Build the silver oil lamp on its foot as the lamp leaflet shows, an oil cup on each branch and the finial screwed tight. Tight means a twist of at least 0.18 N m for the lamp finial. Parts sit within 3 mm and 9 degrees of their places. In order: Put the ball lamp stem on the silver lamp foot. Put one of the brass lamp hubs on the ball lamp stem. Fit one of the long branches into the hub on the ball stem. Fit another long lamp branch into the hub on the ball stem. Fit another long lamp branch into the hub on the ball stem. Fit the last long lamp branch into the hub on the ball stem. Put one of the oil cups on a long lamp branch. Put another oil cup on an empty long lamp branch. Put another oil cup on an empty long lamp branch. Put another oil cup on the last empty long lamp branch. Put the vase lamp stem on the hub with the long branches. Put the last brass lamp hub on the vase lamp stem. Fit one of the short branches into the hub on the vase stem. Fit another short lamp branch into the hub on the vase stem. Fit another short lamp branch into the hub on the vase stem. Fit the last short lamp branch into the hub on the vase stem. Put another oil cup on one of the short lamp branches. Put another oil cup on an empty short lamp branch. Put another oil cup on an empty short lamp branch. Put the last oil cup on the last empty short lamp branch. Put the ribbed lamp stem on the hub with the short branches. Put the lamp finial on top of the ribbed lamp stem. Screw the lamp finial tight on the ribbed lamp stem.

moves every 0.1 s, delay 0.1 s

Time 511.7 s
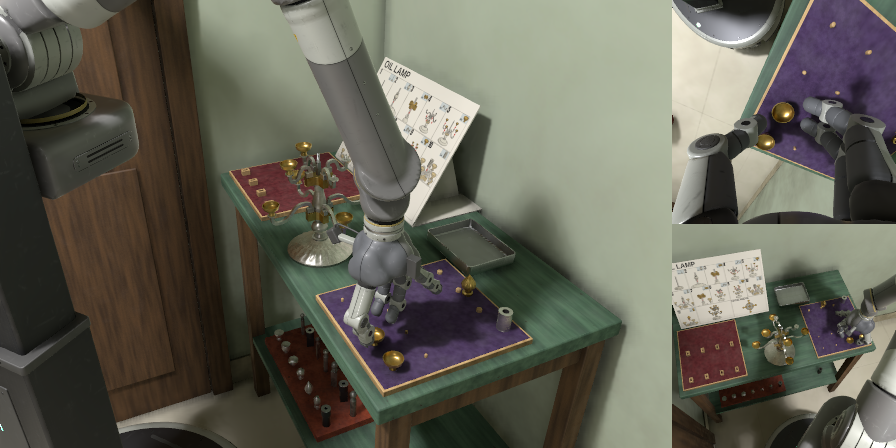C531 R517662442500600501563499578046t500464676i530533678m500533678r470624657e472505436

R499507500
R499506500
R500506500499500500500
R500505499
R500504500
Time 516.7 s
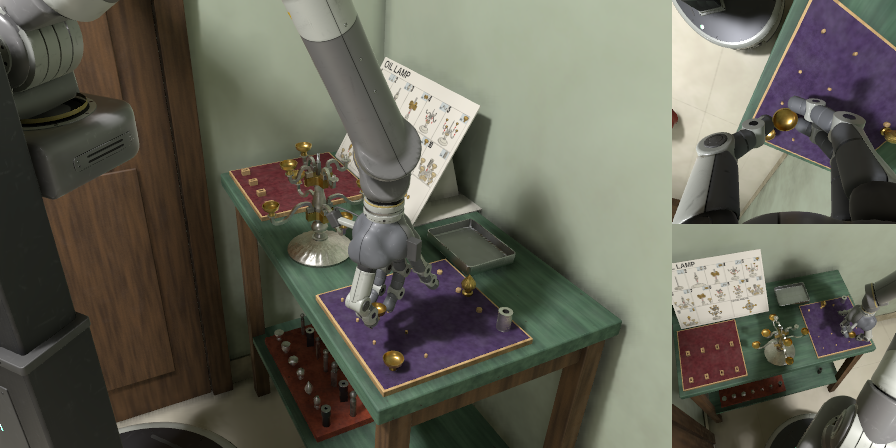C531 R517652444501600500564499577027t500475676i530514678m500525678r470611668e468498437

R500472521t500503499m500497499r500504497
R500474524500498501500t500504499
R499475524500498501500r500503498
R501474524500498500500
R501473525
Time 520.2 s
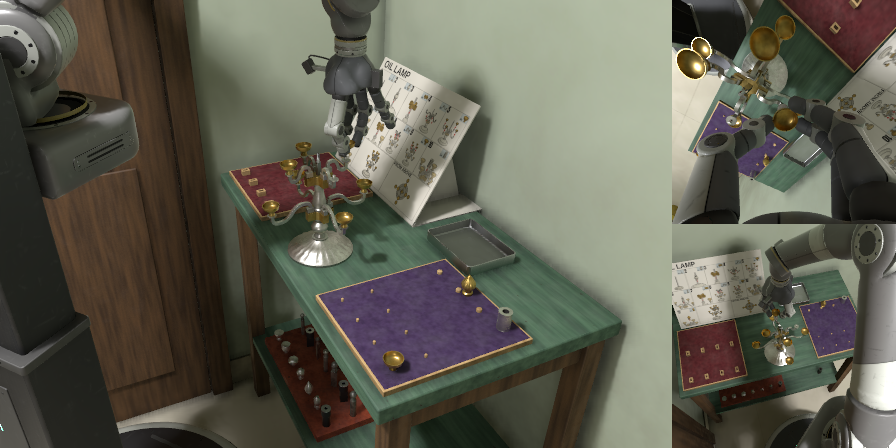C531 R507618528501600503553497585026t500476676i530514678m500525678r470614666e456480477

R498501499504500501500
R498502498504500500500
R498502499
R499501499501500500500
R500502500
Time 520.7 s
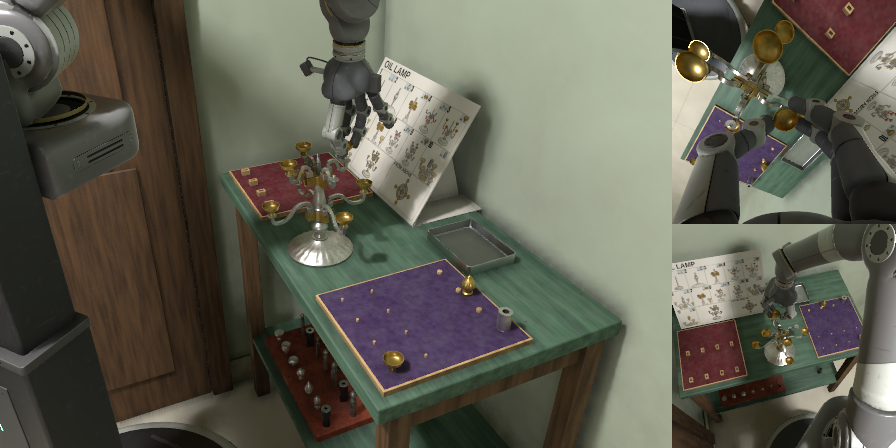C531 R506618527500600509553493585026t500476676i530514678m500525678r470614666e456480473

hold
hold
hold
R500500500
R501500501
hold
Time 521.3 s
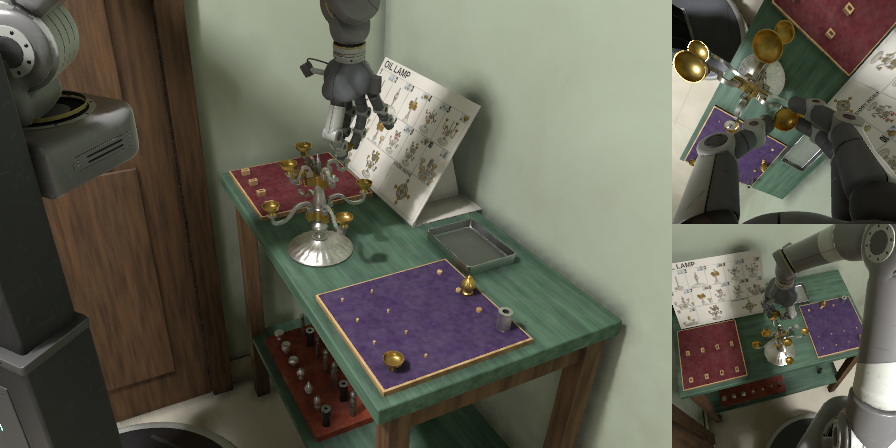C531 R506619527500600509553493585026t500476676i530514678m500525678r470614666e457480473

hold
R500500500
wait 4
R500500500
hold
R501501500
hold
R500501500
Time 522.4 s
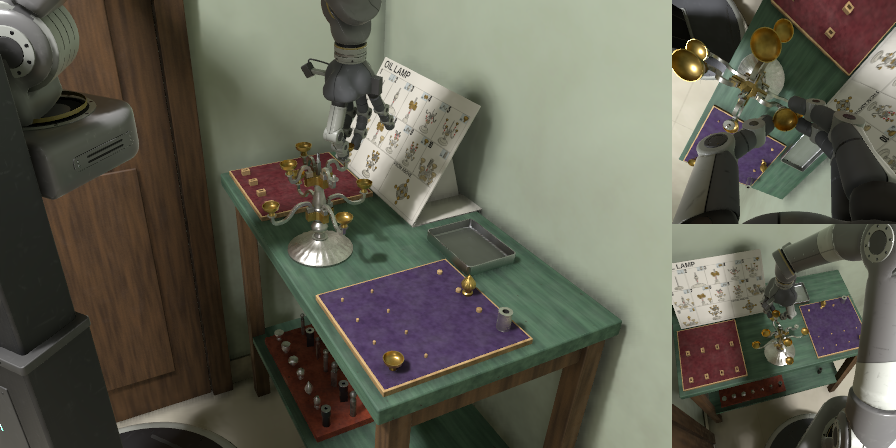C531 R507619527500600509553493585026t500476676i530514678m500525678r470614666e457481473

R499501500
hold
R499501500
R500502500
R500502500
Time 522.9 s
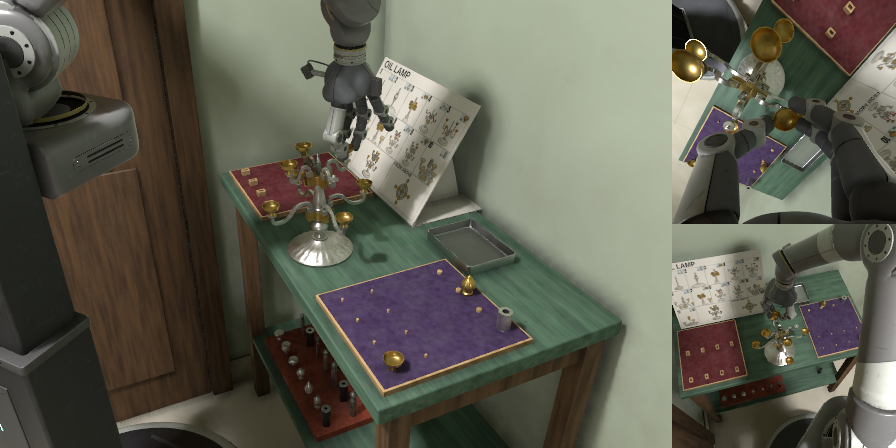C531 R506620527500600509553493585026t500476676i530514678m500525678r470614666e457481473

R500502500
R500502500
hold
R501501500
hold
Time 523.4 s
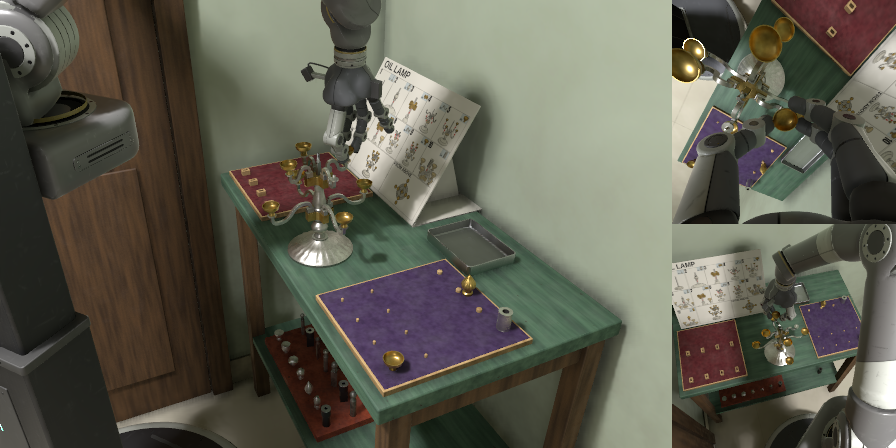C531 R506621527500600509553493585026t500476676i530514678m500525678r470614666e458481474

R500501500
R500502500
R500502500
Rt500502499
R500501500i500499500r500501499
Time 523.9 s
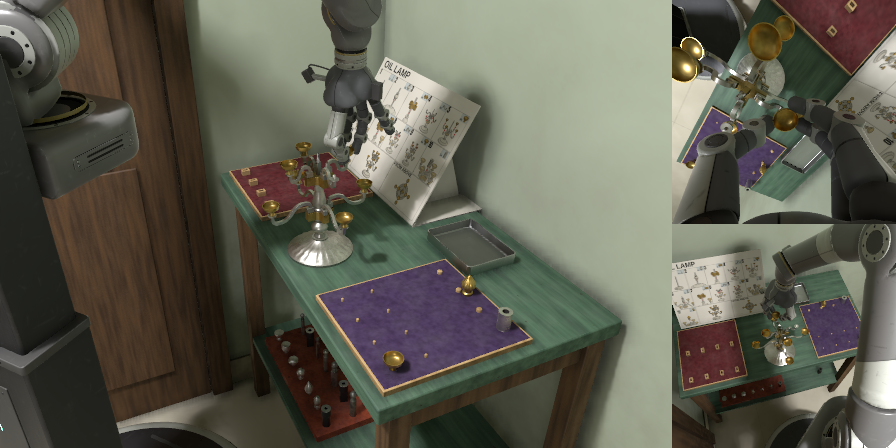C531 R507622527500600509553493585026t500476675i530513678m500525678r470614666e458482474

Rt500501500
Rr500502498
hold
Rm500499500r500503498
Rt500500499i500501500m500501500r500501499
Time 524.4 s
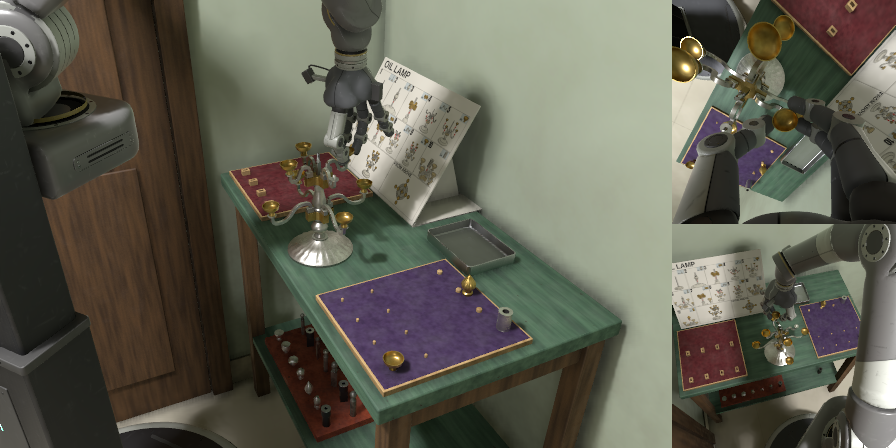C531 R507622527500600509553493585026t500476676i530513678m500525677r470611668e459482474

Rt500499500i500502500m500502500
Rt500497500i500503500m500503500
Rt500496500i500504500m500504500
Rt500491500i500512500m500508500r500503498
Rt500491500i500518500m500508500r500508494
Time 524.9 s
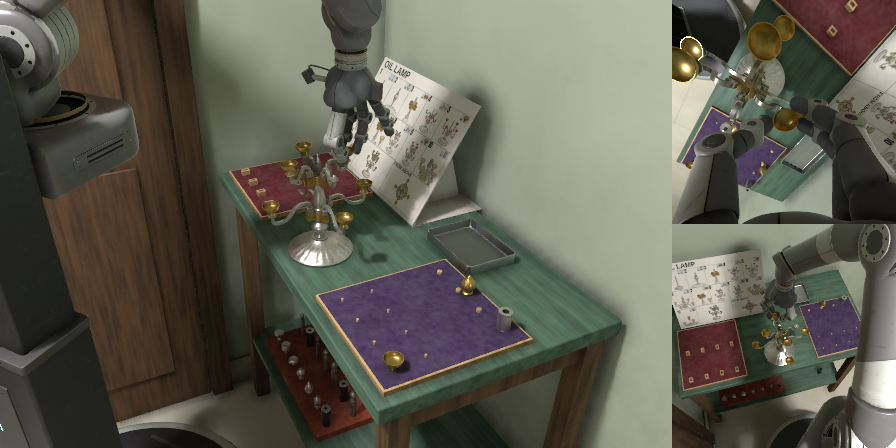C531 R507622527500600509553493585033t500473675i530517678m500529678r470612667e459482474

Rm500504500r500510492
Rr500508493
Ri500503500m500499500r500505495
Rr500503497
hold
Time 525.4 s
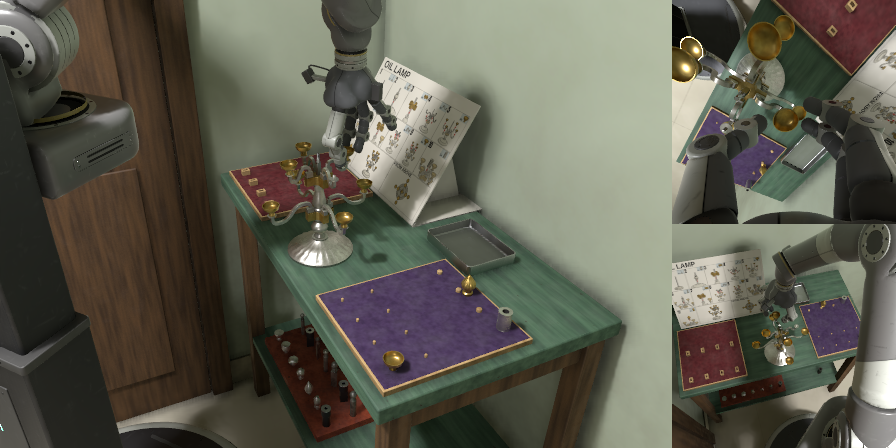C531 R507622527500600509553493585046t500465676i530533678m500534678r470623658e459482474

hold
R500491500
R500481499499500500500
R502472494496503500500
R504470487492506500500
R507479475494509500500
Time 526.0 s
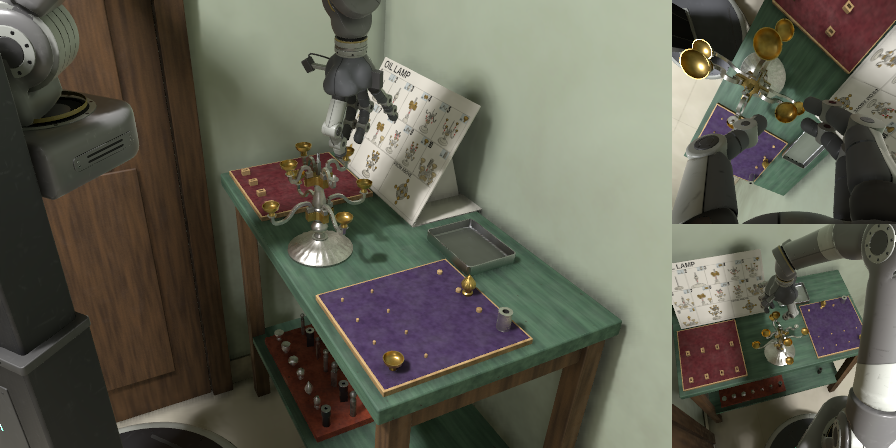C531 R507615526500600506554495584046t500465676i530533678m500534678r470624657e454478474

R507491464497511501500e493493486
R507500459499511501500
R508505460500510500500
R506508461500510500500
R505509460500509500500
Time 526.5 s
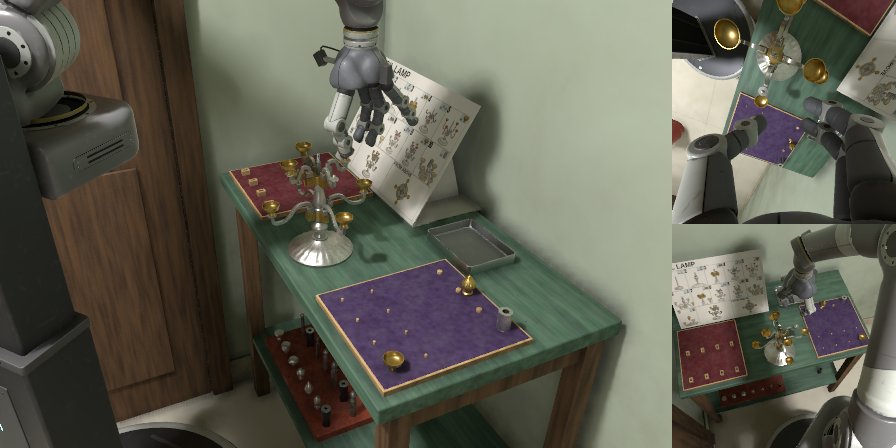C531 R511610508501600501569499573046t500465676i530533678m500534678r470624657e450474468

R506508459500508500500
R507508460499509500500
R506508460499509500500
R505508461500508500500
R505512461500508500500
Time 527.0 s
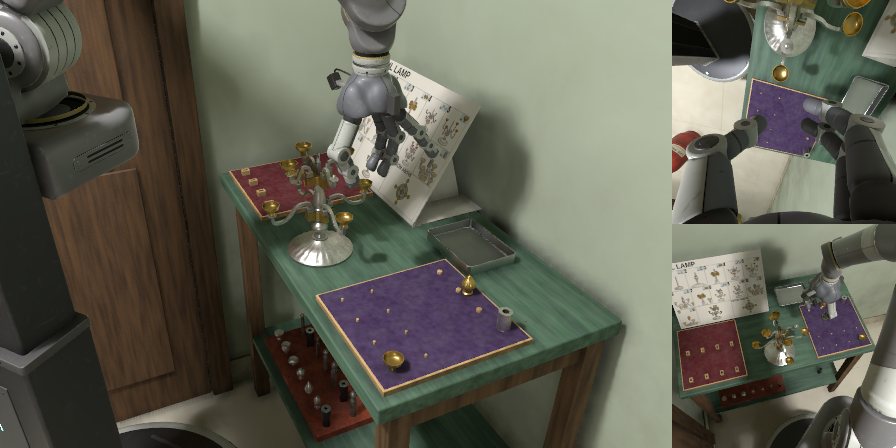C531 R514615484500600500581500558046t500465676i530533678m500534678r470624657e451475459

R505517463500507500500
R506519466500506500500
R505519467500506500500e510511483
R506518466499506500500e510512483
R507519465499506500500
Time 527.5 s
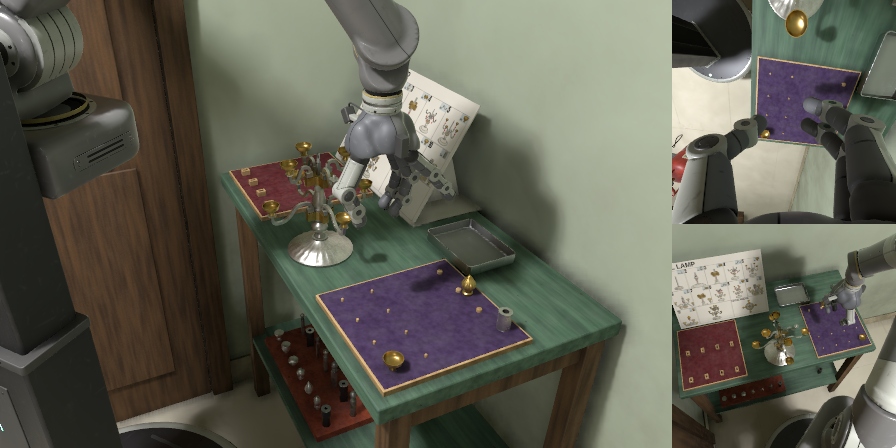C531 R517624466500600501588500548046t500465676i530533678m500534678r470624657e455480452

R506521467500506499500
R505522470500506499500
R504522468500506499500
R504521467500506500500
R505521465499506500500
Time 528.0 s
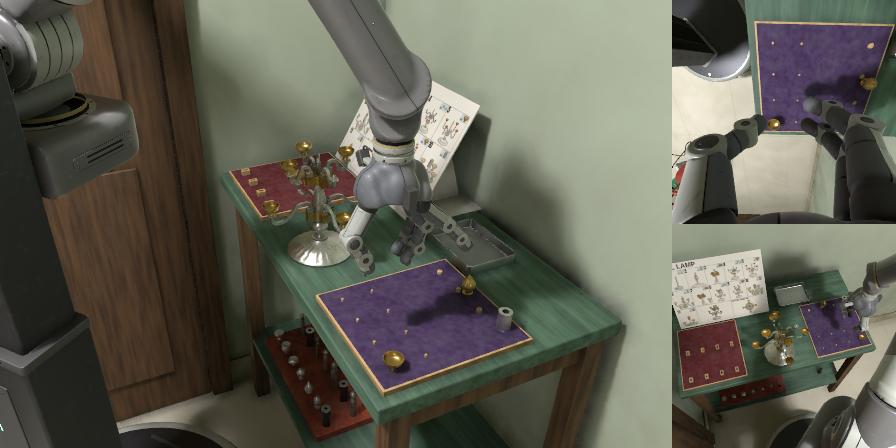C531 R520635448500600501593500538046t500465676i530533678m500534678r470624657e461488443

R506522466499506499500
R504527471500506499500
R501531476500506500500
R500530483500505500500
R501526490500503499500
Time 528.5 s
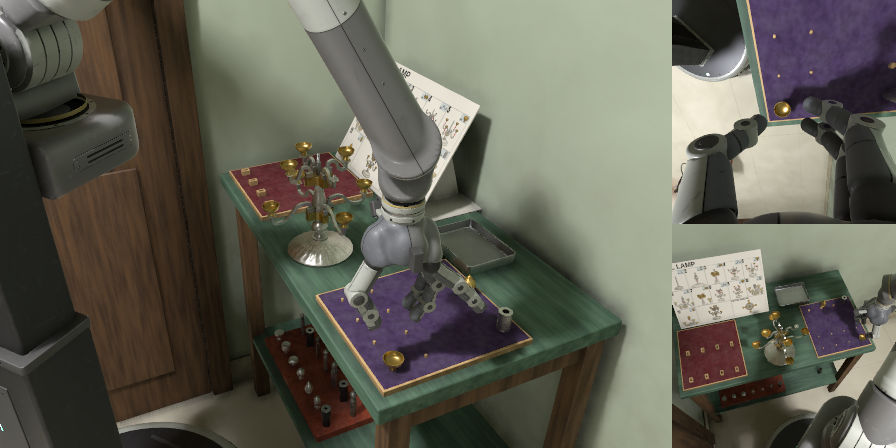C531 R522650431500600500596500527046t500465676i530533678m500534678r470624657e468499434

R500520495
R500514498
R500507500
R500502501
hold
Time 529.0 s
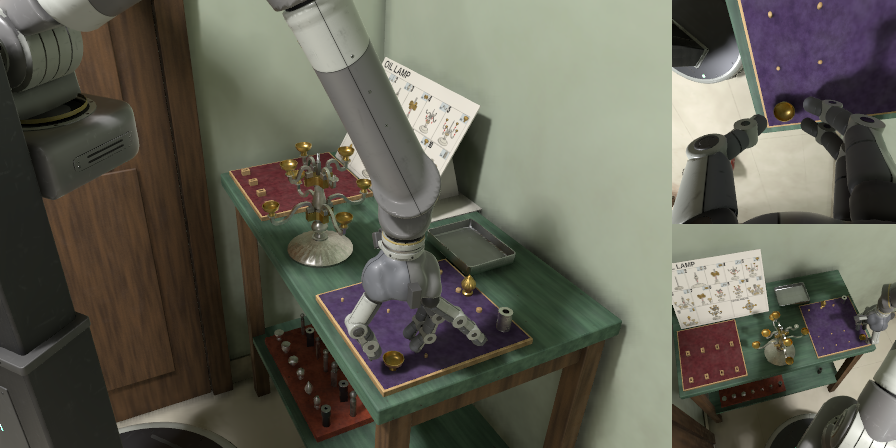C531 R523660428500600500597500524046t500465676i530533678m500534678r470624657e471507432

hold
R501501500
R501503499
R500505499499501500500
R500506500
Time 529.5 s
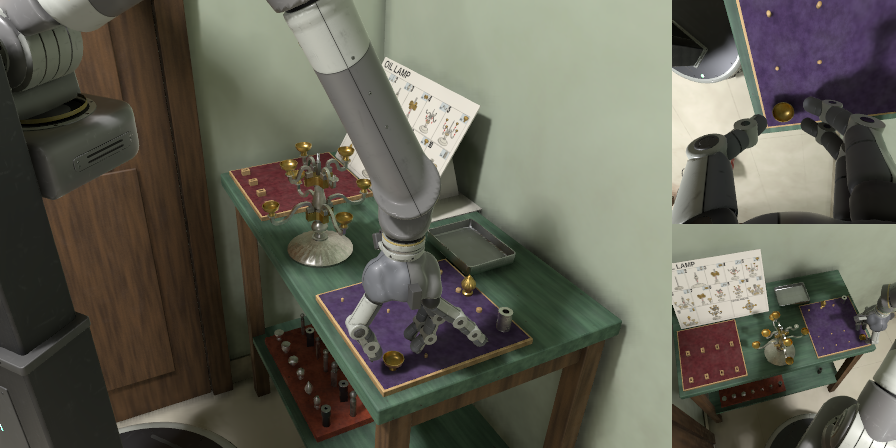C531 R523661428500600500597500524046t500465676i530533678m500534678r470624657e472508432

R501507501
R501508500
R501508499
R500507499
R500506499
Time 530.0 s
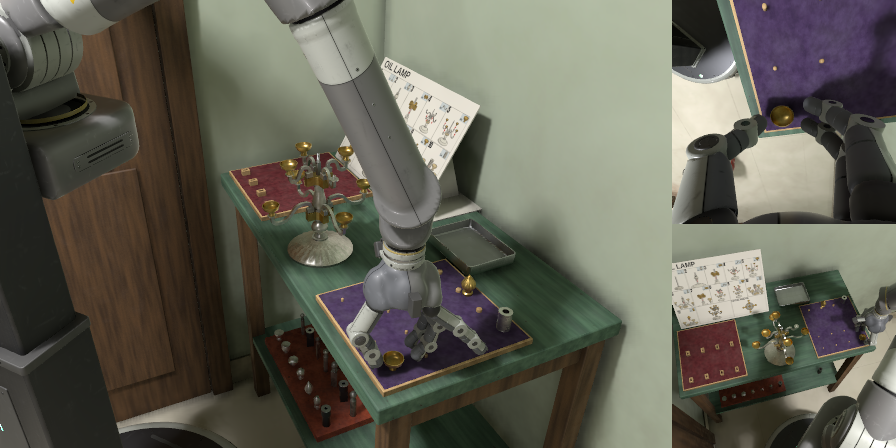C531 R523665428500600500597500523046t500465676i530533678m500534678r470624657e474511432

R501504499
R500502500
R499502500
hold
hold
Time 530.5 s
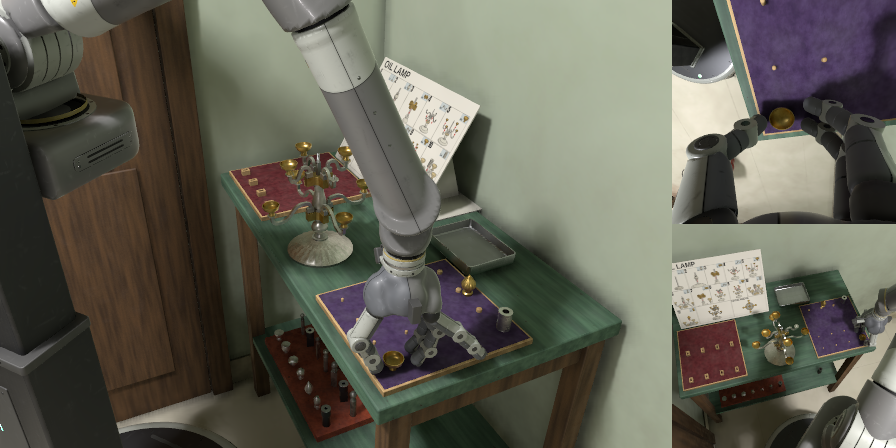C531 R523667427500600499597500523046t500465676i530533678m500534678r470624657e474512432

hold
R500500500t500504500i500495500m500496500
hold
Rt500504500i500495500m500496500
Rt500504500i500495500m500496500
Rt500504500i500495500m500496500
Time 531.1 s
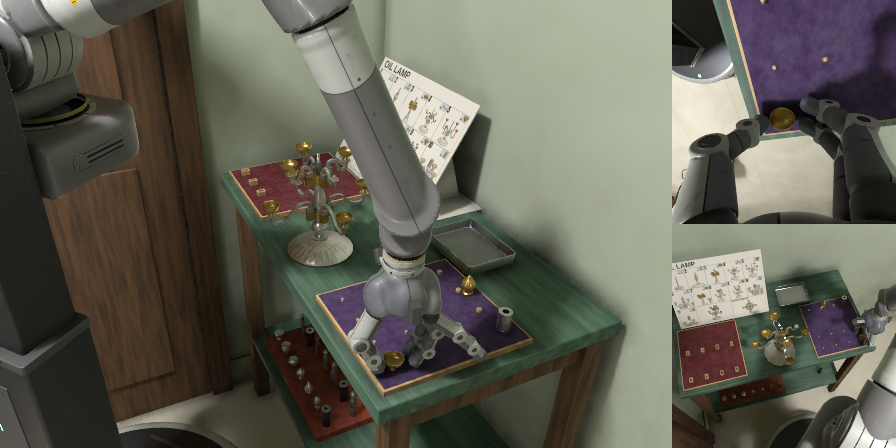C531 R523667427500600499597500523039t500468675i530529678m500530678r470624657e475512432

Rt500504500i500495500m500496500
Rt500504501i500495500m500496501
Rt500504501i500495500m500496501
Rt500504500i500495500m500496500
Rt500506500i500495500m500494500
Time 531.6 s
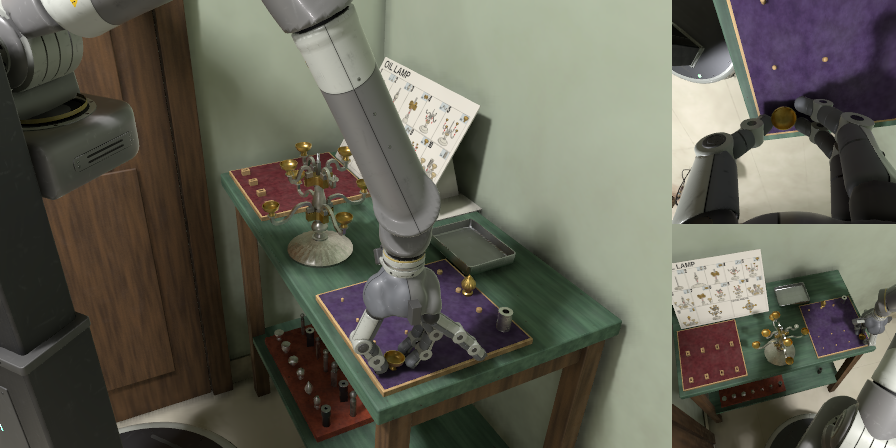C531 R523667427500600499597500523028t500473676i530521678m500524678r470624657e475512432

Rt500506500i500495500m500494500
Rt500501500i500495500m500499500
Rt500503499i500498499m500498499
Rt500506497i500497498m500495497r500496504
Rt500508497i500496498m500494498r500493506
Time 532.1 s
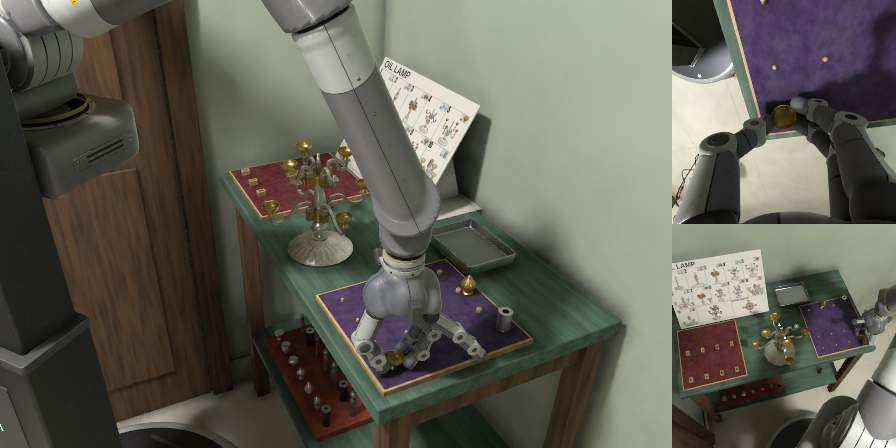C531 R523667427500600499597500523022t500476677i530517679m500521679r470624657e474512432

Rt500506498i500497499m500496499r500493506
Rr500492506
Rm500495499r500492506
Rm500495498r500492506
Rr500492505
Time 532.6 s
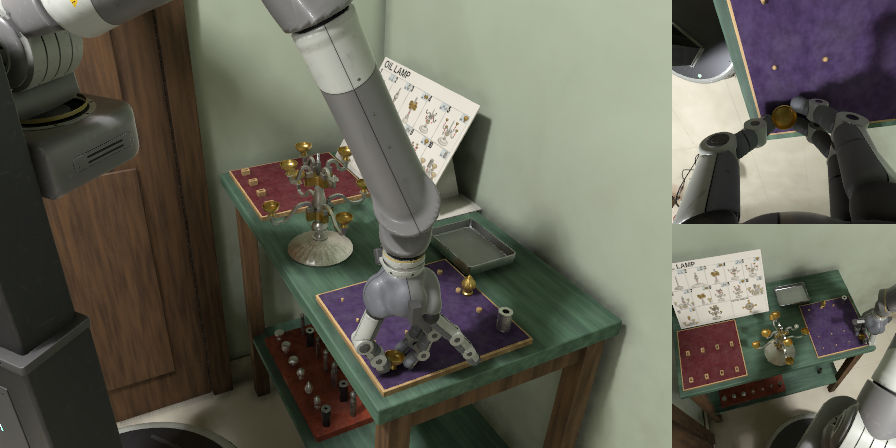C531 R523667427500600499597500523021t500477676i530517678m500521678r470614666e475512432

Rr500492505
Rt500506498r500493504
Ri500496499r500493504
hold
Rr500496502
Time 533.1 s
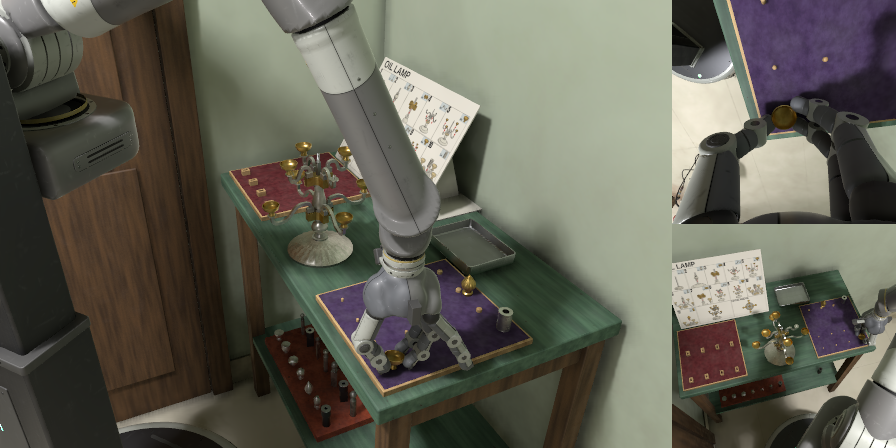C531 R523667427500600499597500523020t500477676i530517678m500521678r470601674e475512432

Rr500497501
Rt500507498
Ri500496498m500495498r500497501
Rr500497501
Rm500494498
hold
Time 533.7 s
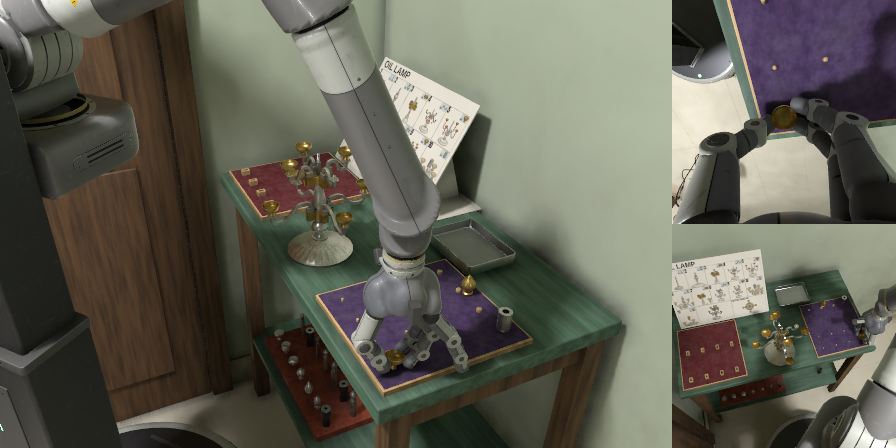C531 R523667427500600499597500523020t500477676i530517678m500521678r470595676e475512432

hold
R500498500m500495499
R500497500t500506498i500497499
R500496500t500505498m500496499
R500495500r500502499
R500494500i500497499r500503499
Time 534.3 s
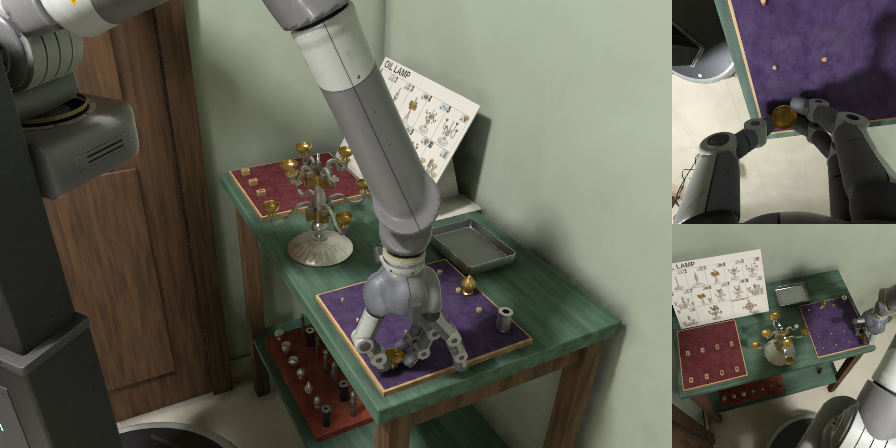C531 R523666427500600499597500523020t500477676i530517678m500521678r470595676e474512432

R500493500t500504499r500505498
R500488501i500498500m500496499r500505498
R499482501501501499500r500504498
R499474502501503499500r500503498
R498467504502503500500
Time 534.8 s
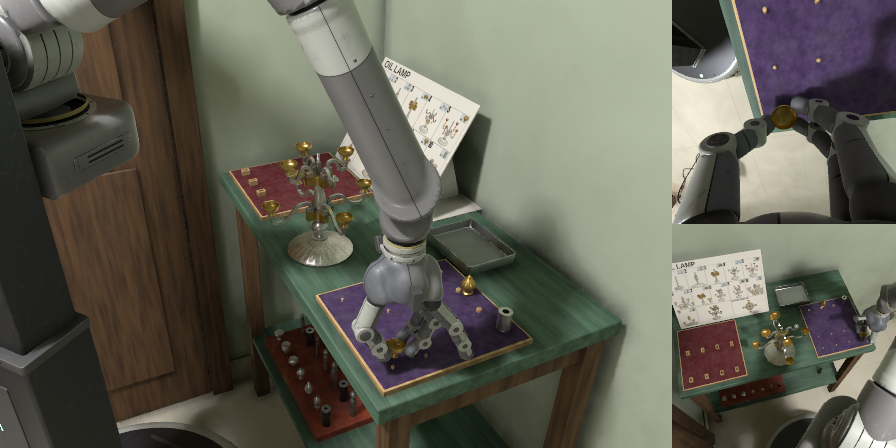C531 R523659428502600500598498522021t500477676i530517678m500521678r470601673e470504432

R497468511502503500500i500497499m500497499r500502499e484476499
R495472516502503499500r500502499e485477503
R494476521502504499500r500502499e488479509
R494478526502504500500
R492478528502504500500
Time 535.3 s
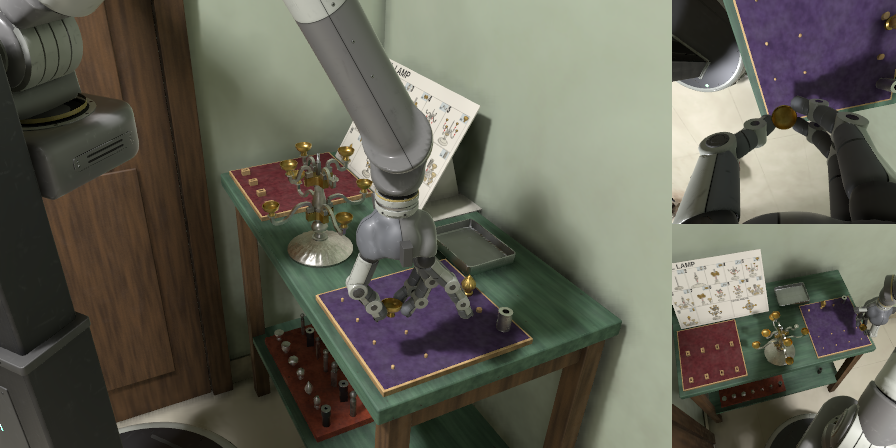C531 R521644434504600503599496516021t500477676i530517678m500521678r470604672e464494434

R492476529502503500500
R492476529503503499500
R491477528503504499500
R489477527502504500500
R489478528502503500500
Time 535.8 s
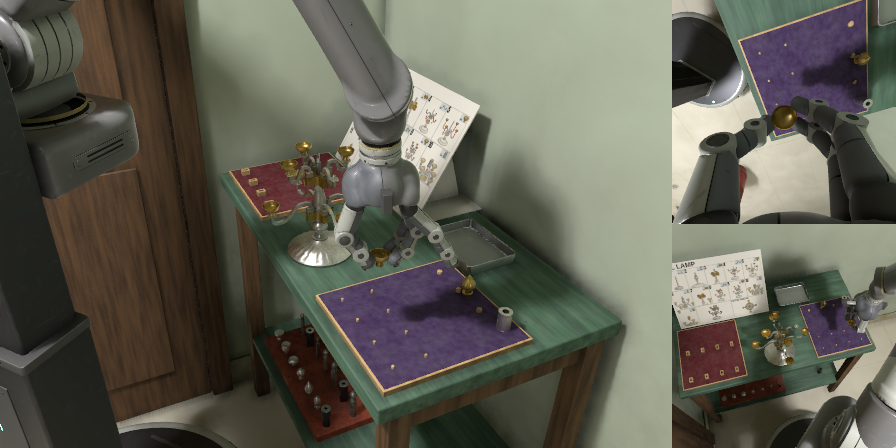C531 R517631450506600507599494508021t500477676i530517678m500521678r470604672e456482442

R489480530502503500500
R490482531502504500500
R490484532502504499500
R490485532502503499500
R490485531503503500500
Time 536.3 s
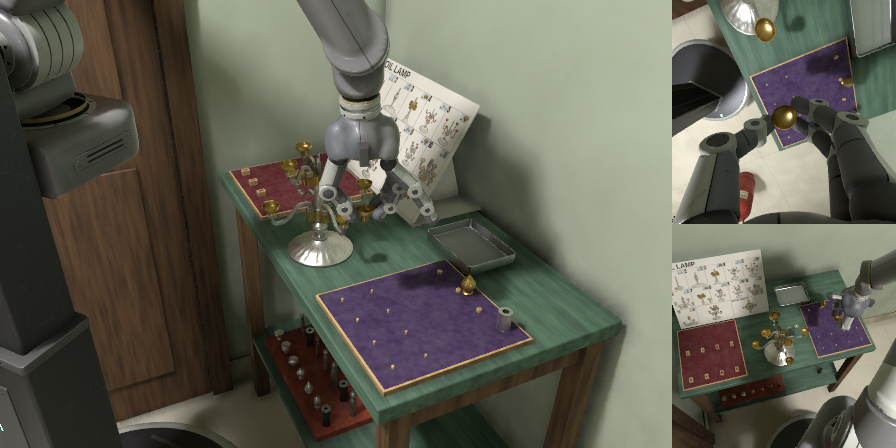C531 R511620467508599509600492501021t500477676i530517678m500521678r470604672e447473451

R490485531503503500500
R490486531502503499500
R489487532502503499500
R489491533502503500500
R490496533
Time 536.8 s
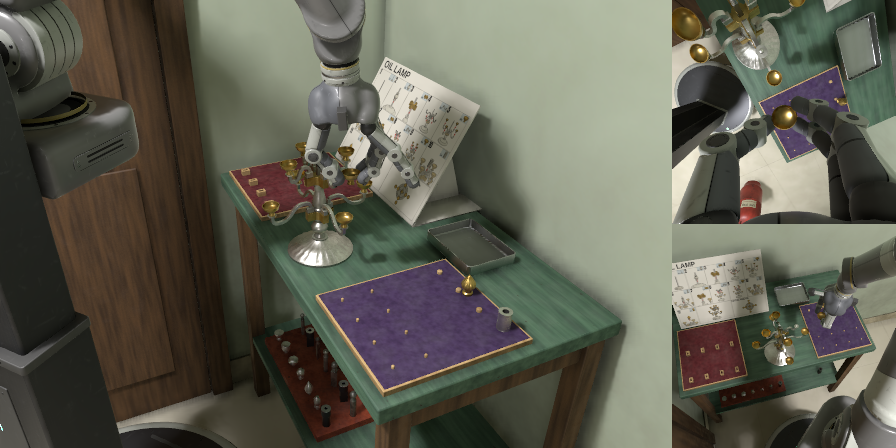C531 R506612485510599513599491495021t500477676i530517678m500521678r470604672e440467458

R489499533
R487501533
R488508528
R492514520e510506508
R497515509e511507503
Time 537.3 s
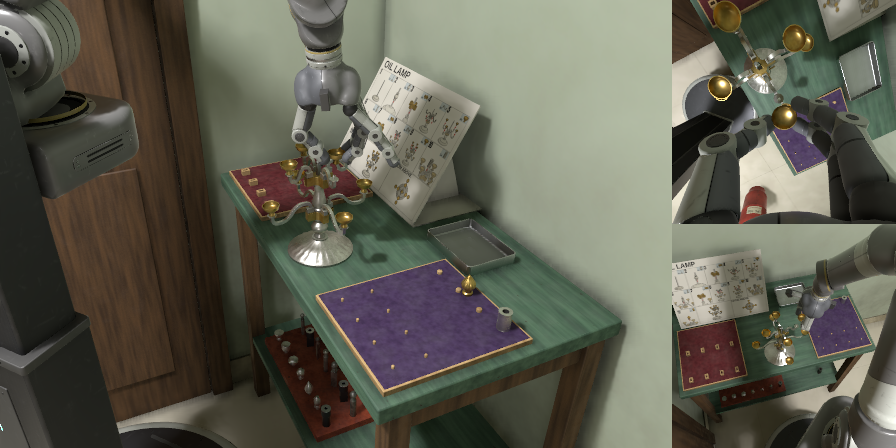C531 R499613502510599513599491493021t500477676i530517678m500521678r470604672e438467467

R500512502e509506501
R499507500e506503500
R500502500e502501500
Re500500499
hold
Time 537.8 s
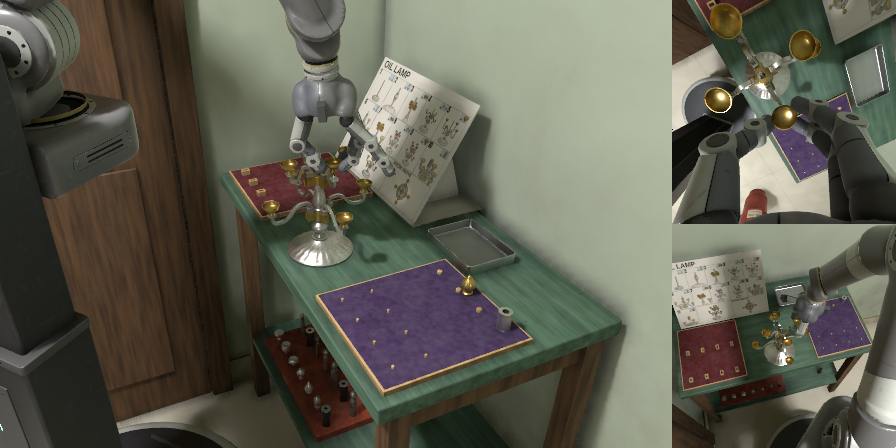C531 R499618505510599514599491493021t500477676i530517678m500521678r470604672e443469468

hold
R500500500
R500501500
R501502499
hold
hold
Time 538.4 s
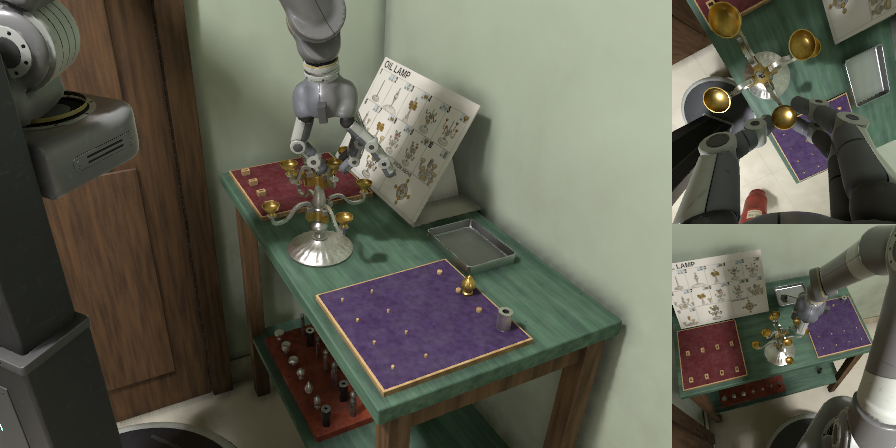C531 R499619505510599514599491493021t500477676i530517678m500521678r470604672e443470468

hold
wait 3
R500500501
R501501501
hold
R500501499
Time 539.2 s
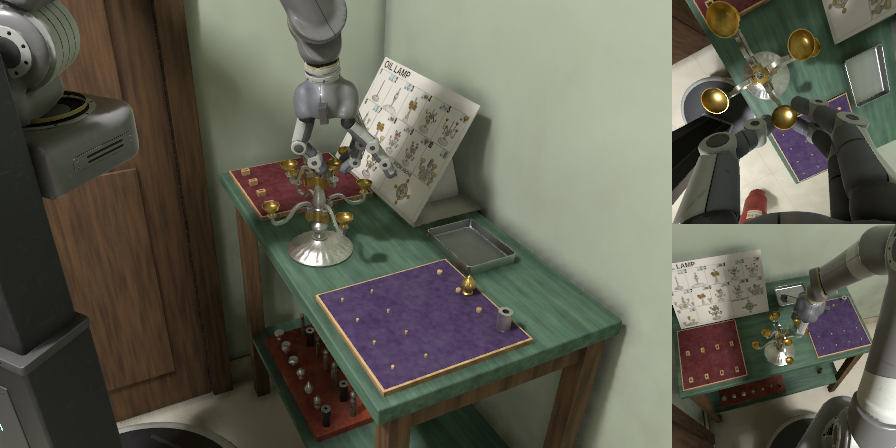C531 R499619505510599514599491493021t500477676i530517678m500521678r470604672e444470468

R499501499
R499502499
hold
R501501500
R501501500
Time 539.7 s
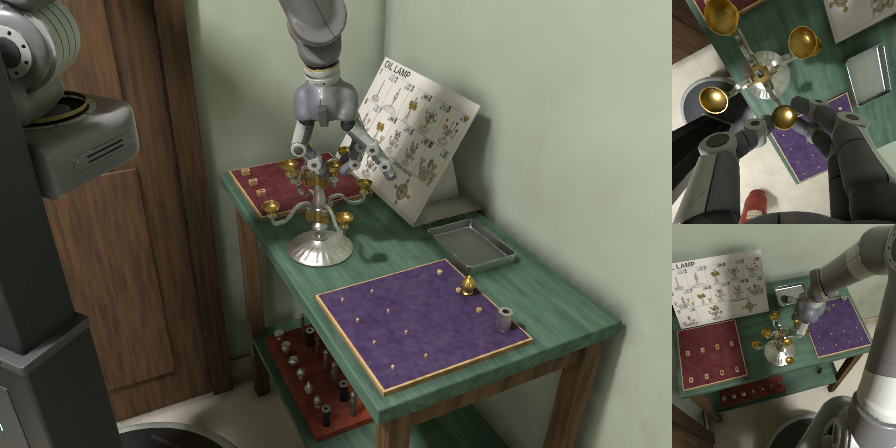C531 R499620504510599514599491493021t500477676i530517678m500521678r470604672e444470468

R500501500
R500501500
R500501500
R500502500
hold
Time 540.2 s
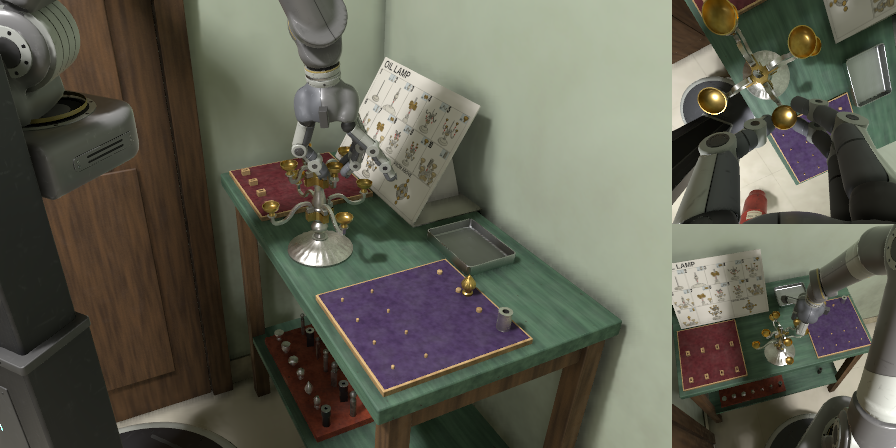C531 R499620504510599514599491493021t500477676i530517678m500521678r470604672e445470468

R500501501
R500501501
R500501500
R500501500
hold
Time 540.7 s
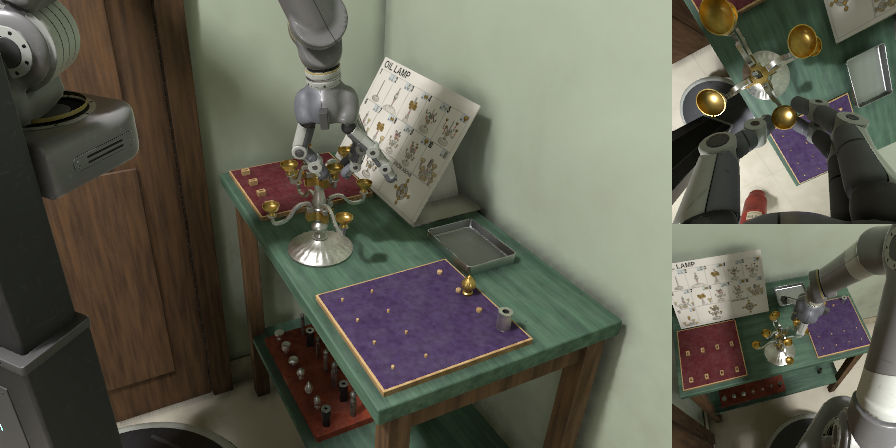C531 R499621505510599514599491493021t500477676i530517678m500521678r470604672e445471468

hold
R500501500
hold
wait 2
Rt500502499i500499499m500498499
Rt500499500i500499500m500499500
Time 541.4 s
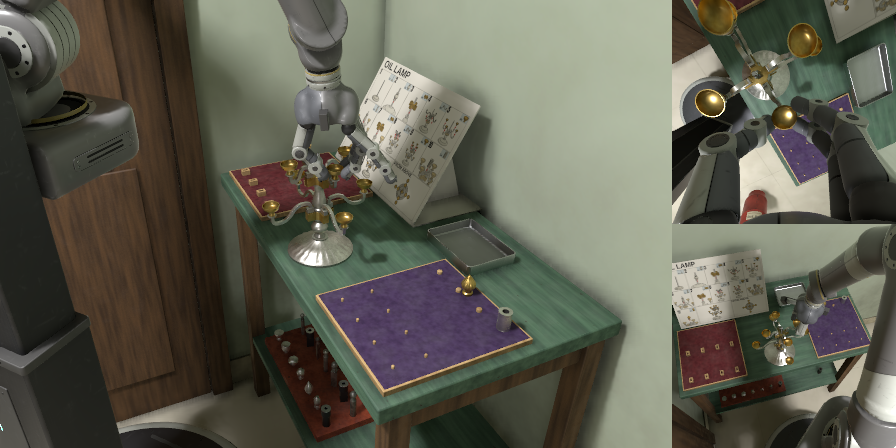C531 R499622505510599514599491493021t500477676i530517678m500521678r470604672e446471468

Rt500498500i500502500m500502500
Rt500497500i500503500m500503500
Rt500496500i500504500m500504500
Rt500493500i500510500m500508500r500506497
Rt500491500i500513500m500509500r500513492
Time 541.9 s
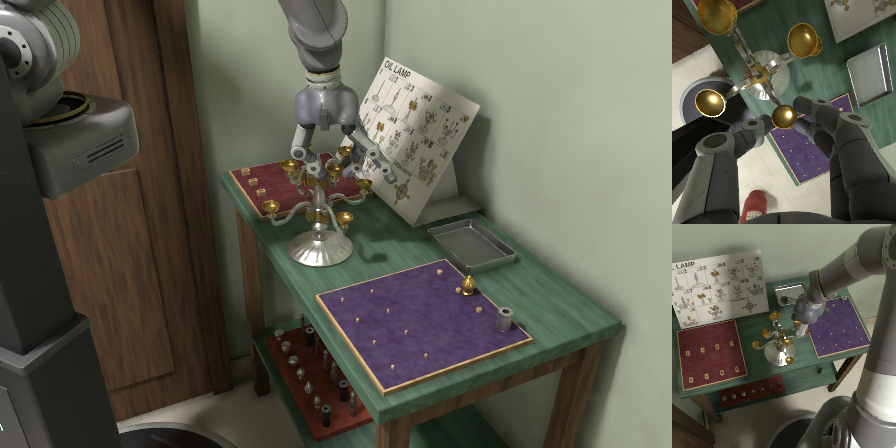C531 R499622505510599514599491493028t500473676i530521678m500525678r470605671e446471469

Ri500510500r500515490
Rt500496500r500511491
Rr500507494
Rr500505496
hold
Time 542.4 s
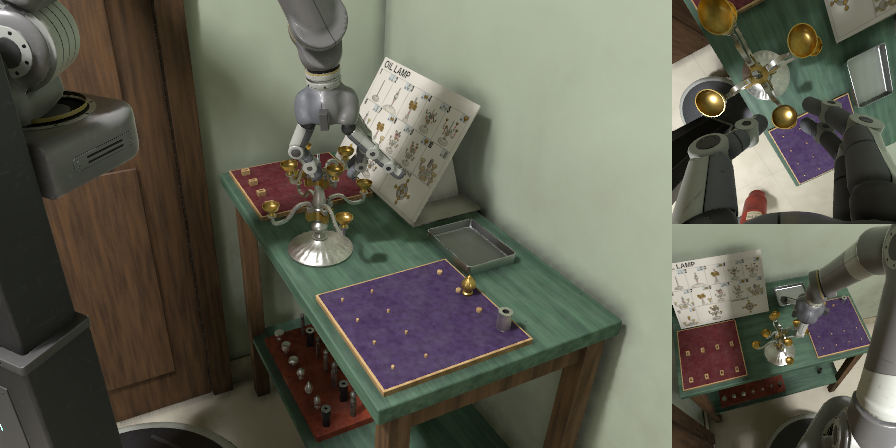C531 R499622505510599514599491493044t500465676i530532678m500533678r470620661e445471468

Rr500504496
hold
hold
R499491501
R500481501
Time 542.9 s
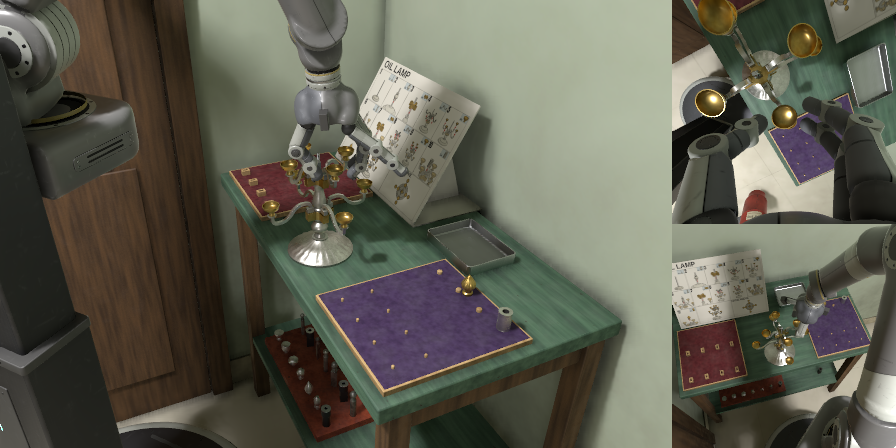C531 R499621505510599514599491493044t500465676i530532678m500533678r470624657e446471469

R506475496499502501500
R514475489497505502500
R526485483497506503500
R533497478497506503500
R536505475497505502500
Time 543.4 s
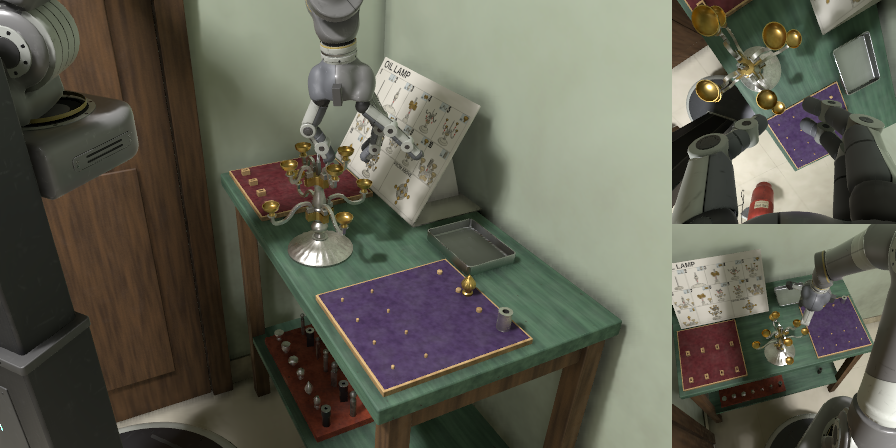C531 R507611499508599510599494486044t500465676i530532678m500533678r470624657e440468468

R534507475497504502500
R533508474498504501500
R534509475498503501500e523517490
R533510476498503501500
R532511478498503501500
